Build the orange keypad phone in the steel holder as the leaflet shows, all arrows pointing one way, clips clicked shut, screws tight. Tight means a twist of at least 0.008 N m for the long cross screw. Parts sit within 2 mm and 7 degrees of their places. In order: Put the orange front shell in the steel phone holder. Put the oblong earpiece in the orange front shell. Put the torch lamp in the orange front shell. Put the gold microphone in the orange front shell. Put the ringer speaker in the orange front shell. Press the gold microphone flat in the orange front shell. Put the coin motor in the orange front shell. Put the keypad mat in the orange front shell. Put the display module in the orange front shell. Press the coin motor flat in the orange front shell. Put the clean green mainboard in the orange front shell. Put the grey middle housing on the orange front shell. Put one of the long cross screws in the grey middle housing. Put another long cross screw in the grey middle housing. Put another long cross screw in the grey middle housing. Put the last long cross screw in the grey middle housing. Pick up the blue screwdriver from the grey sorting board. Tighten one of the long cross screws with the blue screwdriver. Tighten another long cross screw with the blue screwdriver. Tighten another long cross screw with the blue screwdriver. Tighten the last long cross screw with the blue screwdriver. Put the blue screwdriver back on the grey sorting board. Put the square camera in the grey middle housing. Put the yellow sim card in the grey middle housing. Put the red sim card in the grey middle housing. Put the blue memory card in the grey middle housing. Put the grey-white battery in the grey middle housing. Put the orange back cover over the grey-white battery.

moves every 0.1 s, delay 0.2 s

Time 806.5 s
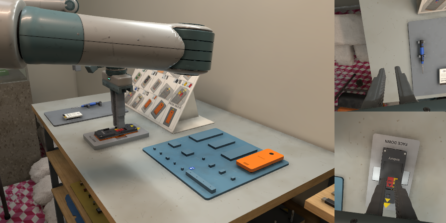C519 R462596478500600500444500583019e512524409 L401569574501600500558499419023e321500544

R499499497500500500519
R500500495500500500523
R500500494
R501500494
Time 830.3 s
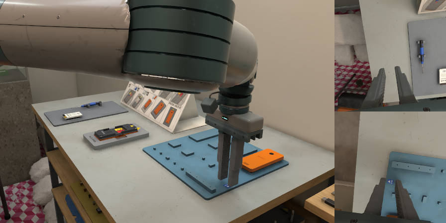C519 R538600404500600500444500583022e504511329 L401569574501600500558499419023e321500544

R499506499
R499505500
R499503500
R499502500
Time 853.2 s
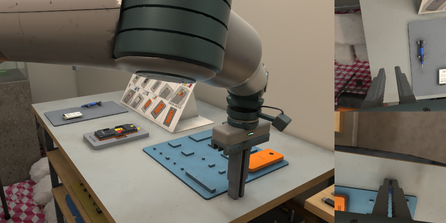C519 R541605397500600500417500445007e503508326 L401569574500600500559499419023e321500544

hold
hold
R499499502
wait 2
R499499502
hold
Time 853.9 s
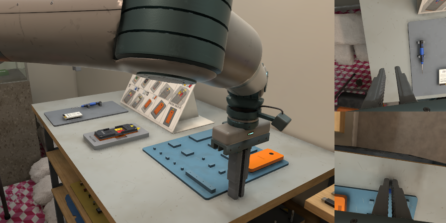C519 R541605397500600500417500445007e503508327 L401569574500600500559499419023e321500544

R499499502
R499499502
hold
R498499502
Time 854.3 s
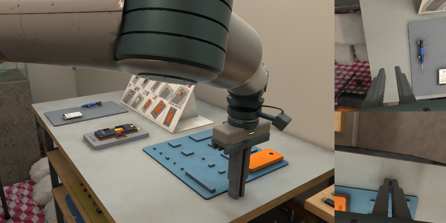C519 R542605397500600500417500445007e503508327 L401569574500600500559499419023e321500544

hold
hold
R499499500
hold
R500499498
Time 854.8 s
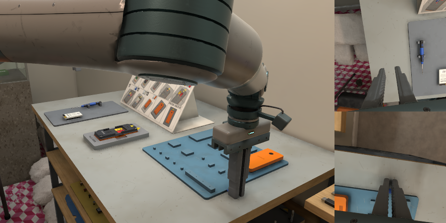C519 R542605397500600500417500445007e503509327 L401569574500600500559499419023e321500544

R499498497500500500515
hold
hold
R499499498
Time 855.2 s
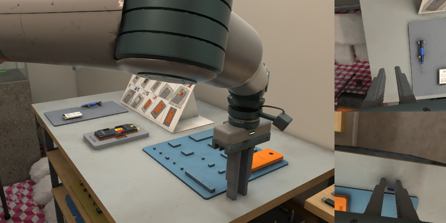C519 R542605397500600500417500445022e503508327 L401569574500600500559499419023e321500544

hold
hold
hold
R498498500500503500500
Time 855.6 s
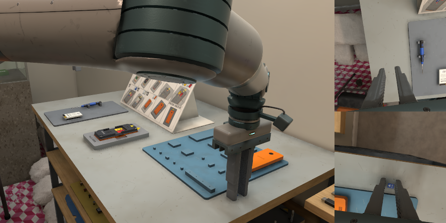C519 R542605397500600500417500445022e503508327 L401569574500600500559499419023e321500544

R497498500500505500500
R496498501500507500500
R496499501500506499500
R496499501
R497499501
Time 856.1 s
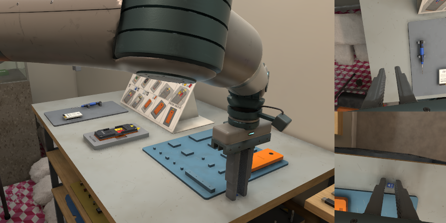C519 R541605397500600500414499450022e503508326 L401569574500600500559499419023e321500544

R498499501
hold
hold
R499499500501500500497
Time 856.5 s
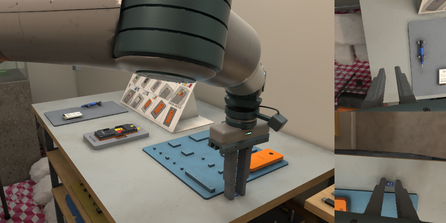C519 R540605397500600500413500451022e503508326 L401569574500600500559499419023e321500544

hold
R499498500
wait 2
R499499500
R499499500500500500497
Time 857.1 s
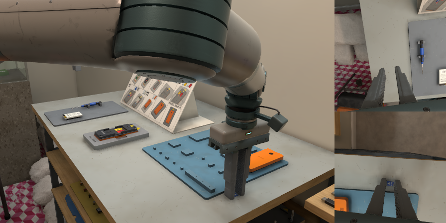C519 R541605397500600500413500451019e503508326 L401569574500600500559499419023e321500544

hold
R499499500500500500497
hold
hold
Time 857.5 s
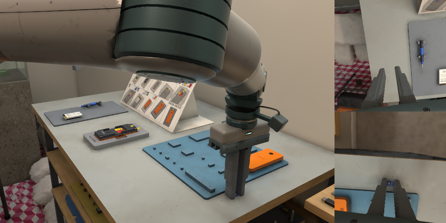C519 R541605398500600500413500451015e503508326 L401569574500600500559499419023e321500544

hold
R499497499
R499496499
R499493499
R499491500
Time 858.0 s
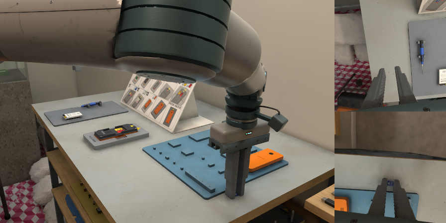C519 R541605397500600500413500451015e503508326 L401569574500600500559499419023e321500544

R499488504
R499488509
R500491516500498500500
R501495521500497500500
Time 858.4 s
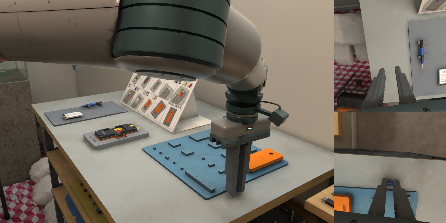C519 R541602398500600501413500451015e502507326 L401569574500600500559499419023e321500544

R502498524500496500500
R502499523499496500500
R501499522500496500500
R500499519
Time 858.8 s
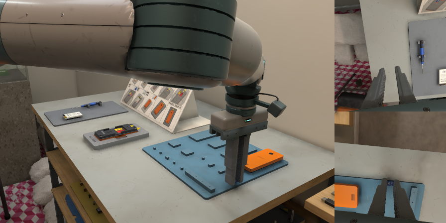C519 R542601406500600500415500448015e505512332 L401569574500600500559499419023e321500544

R500500512
R499501506
R499502501500500499500
R499502499
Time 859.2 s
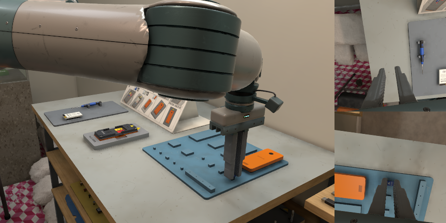C519 R542601412499600500416500446015e507515335 L401569574500600500559499419023e321500544

hold
hold
hold
R499499500500500500508
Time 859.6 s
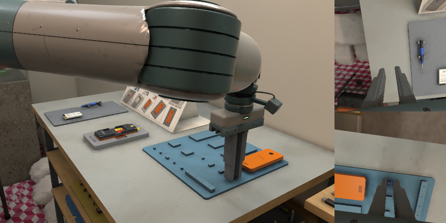C519 R542602412500600500416500446015e507516335 L401569574500600500559499419023e321500544

hold
hold
R498497500
R498495500500501500500
R498493499500506500500
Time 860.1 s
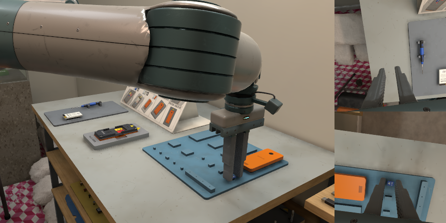C519 R542602412500600500416500446023e507516336 L401569574500600500559499419023e321500544

R499493499500513500500
R499494499500524500500
R499495500500534500500
R499496499500543500500
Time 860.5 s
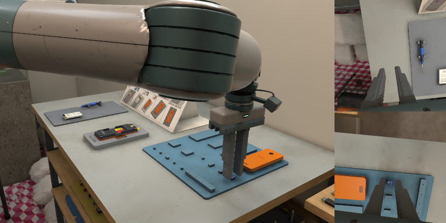C519 R542600412500600500411500454023e507515335 L401569574500600500559499419023e321500544

R499497499500548500497
R499498499500550500500
R499499499500550500500
R499498500500550499497
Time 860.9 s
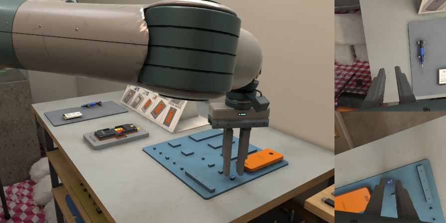C519 R542599411500600500400500504020e507515335 L401569574500600500559499419023e321500544

R499498500500550499500
R499498500500549500500
R499498499500545500500
R499498499500531500500
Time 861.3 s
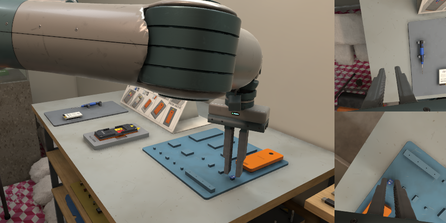C519 R542599412500600500416500555017e507515335 L401569574500600500559499419023e321500544

R498498499500516500500
hold
hold
hold
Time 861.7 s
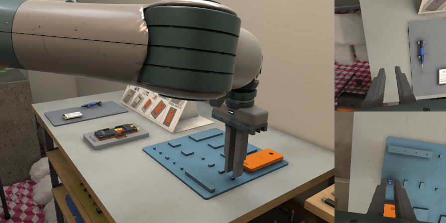C519 R542599411500600500447500584017e507515335 L401569574500600500559499419023e321500544

R499502500
R499505500500501500500
R499507500
R499506500
R499504500
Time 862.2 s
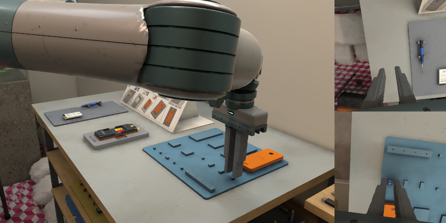C519 R542600411500600500447500585017e507515335 L401569574500600500559499419023e321500544

R499502500
hold
hold
R498499500500500499497
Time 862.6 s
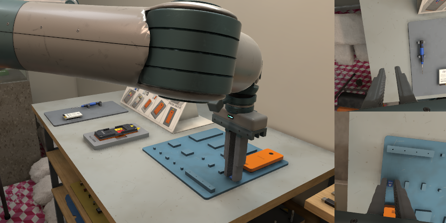C519 R542602411500600500448500585017e507516336 L401569574500600500559499419023e321500544

R498499500500500499496
hold
R499498499500500500500
R499498499500500500497
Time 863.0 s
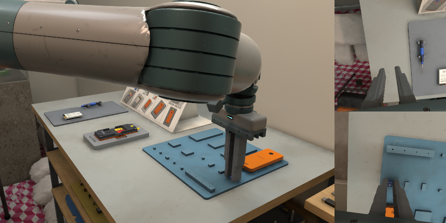C519 R542602412500600500448500585013e507516336 L401569574500600500559499419023e321500544

hold
hold
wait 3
R498487500
R496475502
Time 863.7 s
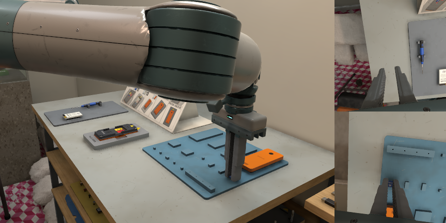C519 R542602411500600500448500585011e507516335 L401569574500600500559499419023e321500544

R488463507
R478460513
R465466523
R455476531
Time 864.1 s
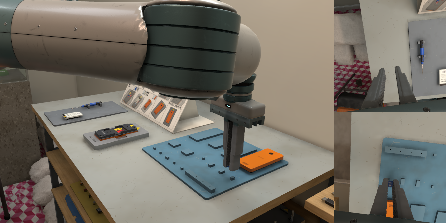C519 R540594413500600500448500585011e507514335 L401569574500600500559499419023e321500544

R448487536500499501500
R445494538500499501496
R444498538500499501509
R444499538
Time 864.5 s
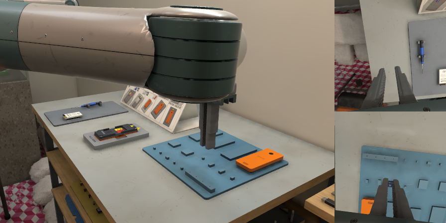C519 R523586425501600500447500585011e509518341 L401569574500600500559499419023e321500544

R444499538500499500490
R444499539500499500509e510524549
R443499539500499500490
R444498539
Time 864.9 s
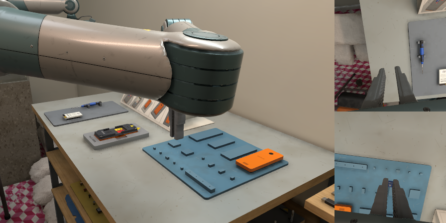C519 R503586439501600500446500584010e513527355 L401569574500600500559499419023e321500544

R444499538
R444499538
R445499537500499501500e498517564
R461499526e498508546
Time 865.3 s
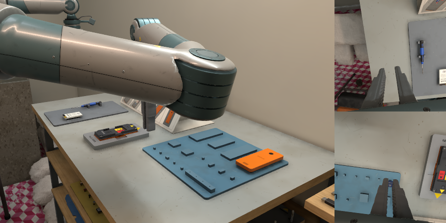C519 R484586453501600500446500584010e514535375 L401569574500600500559499419023e321500544

hold
hold
R498499498
hold
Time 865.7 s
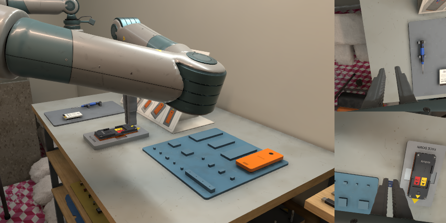C519 R474586459500600500445500584010e514537386 L401569574500600500559499419023e321500544

R499499500
hold
R499499500
hold
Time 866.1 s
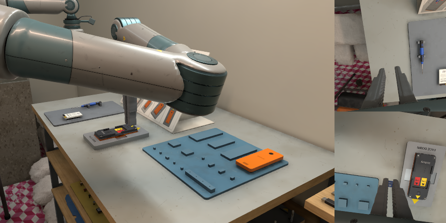C519 R474586459500600500445500584010e514537386 L401569574500600500559499419023e321500544

R497500501500500500509
R490502506
R482505512e498501522
R474507517e497500530
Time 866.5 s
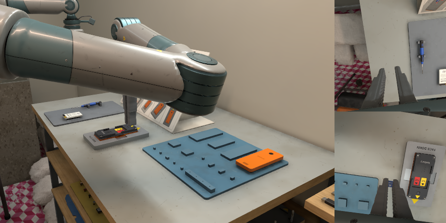C519 R473586460500600500445500584010e513537387 L401569574500600500559499419023e321500544

R470507520e495502535
R468508520e492507537
R469509520e492504536
R471511519e492500534
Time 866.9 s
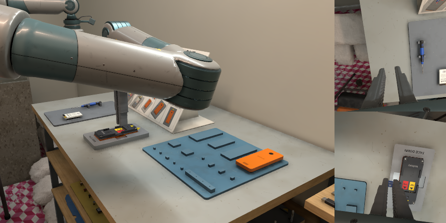C519 R465589465500600500445500584011e513537395 L401569574500600500559499419023e321500544

R476514516
R483515511501499500500
R490515505
R495511501
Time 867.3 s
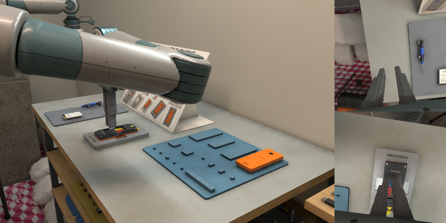C519 R456594472500600500445500583011e509539408 L401569574500600500559499419023e321500544

R498508500
R499505499
hold
R500501499
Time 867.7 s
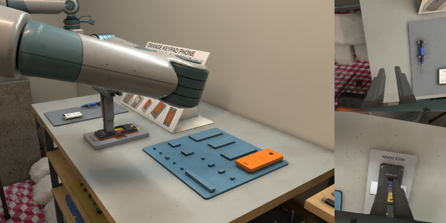C519 R454598473500600500444500583011e509541408 L401569574500600500559499419023e321500544

hold
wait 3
R500500500500501500500
R500501500
hold
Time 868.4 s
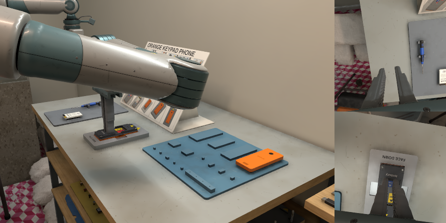C519 R455598473500600500444500583011e509542408 L401569574500600500559499419023e321500544

hold
hold
hold
R499499499500500499510
R499499499500500499505
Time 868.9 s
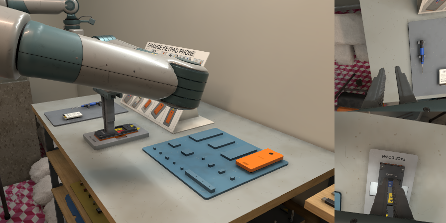C519 R455599473500600500445500584011e509542408 L401569574500600500559499419023e321500544

hold
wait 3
R499498500
R499496500
R499493499
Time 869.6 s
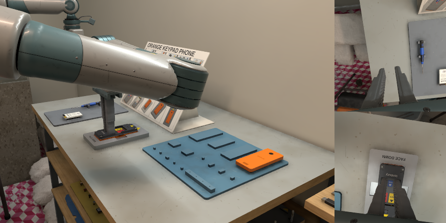C519 R455599473500600500445500584016e508542408 L401569574500600500559499419023e321500544

R499491499500500500514
R499489499
R499488499500500500511
R499488499
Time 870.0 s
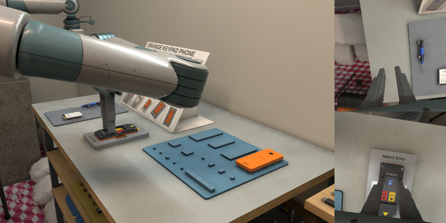C519 R455596473500600500445500584030e509541409 L401569574500600500559499419023e321500544

R499490500
hold
hold
hold
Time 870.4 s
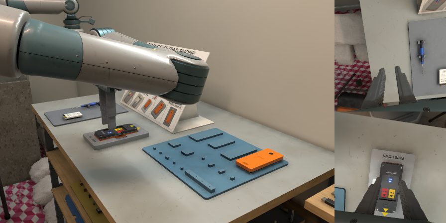C519 R455593473500600500445500584040e509539409 L401569574500600500559499419023e321500544

hold
hold
R500499499
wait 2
R495491502
R490483508
R480479519e494481532
R472482529500500500503e489480543
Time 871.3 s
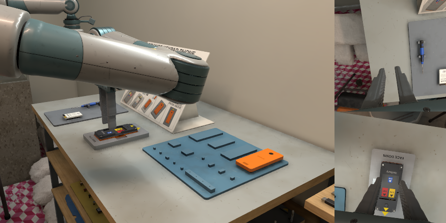C519 R454592473500600500445500584040e509538411 L401569574500600500559499419023e321500544

R463488537e481484554
R458493542500499500506e474491558
R455497544e469494559
R455498545e466497556
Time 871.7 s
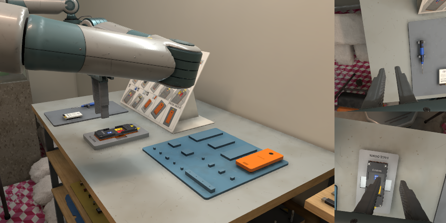C519 R446587482500600500445500584043e505533423 L401569574500600500559499419023e321500544

R455499545e463497554
R455499545501500500505e461501550
R455500544e458501548
R456502543e457502544
